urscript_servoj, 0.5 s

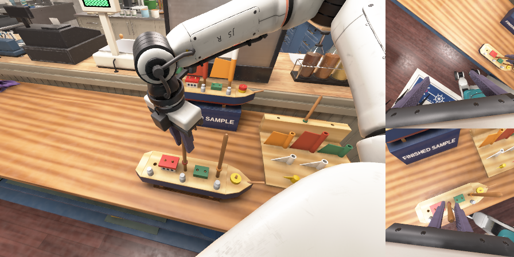R joints 123 33 -118 116 -74 83 -32, 400 -181 200, 6 -20 -98, -96 -27 0, 30. L joints 151 30 -123 64 134 -115 29, 433 270 516, 0 0 -100, 0 -100 0, 128. Torso joints 363. Base. Head -32 44. Camera 139 -44 546, 61 -38 -69, -53 -85 0
servoj([2.1522, 0.5830, -2.0511, 2.0186, -1.2978, 1.4408, -0.5627]) # right
rq_move(196) # right
servoj([2.6326, 0.5306, -2.1394, 1.1143, 2.3414, -2.0158, 0.4980]) # left
rq_move(0) # left
set_torso([0.363])
set_base([0.000, 0.000, 0.0000])
set_head([-0.5628, 0.7678])

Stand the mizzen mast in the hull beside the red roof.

servoj([2.1999, 0.5731, -2.0311, 2.0020, -1.2407, 1.4716, -0.5802]) # right
rq_move(191) # right
servoj([2.6334, 0.5300, -2.1393, 1.1114, 2.3414, -2.0180, 0.4966]) # left
set_base([0.000, 0.000, 0.0004])
set_head([-0.5601, 0.7664])
